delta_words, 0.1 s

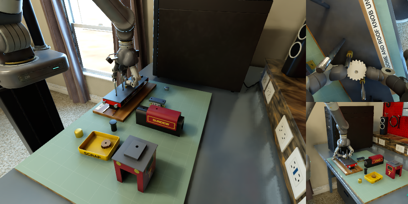R -113 365 718, 0 100 0, -65 0 76, 30, tips 0 -29 158, 30 95 177, 0 24 159, -30 94 176. Base. Camera 456, 1 55 83, 100 -2 0

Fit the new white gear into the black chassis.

R down 1 close 15t500504498i500500500m500493498r500500500 B500500500
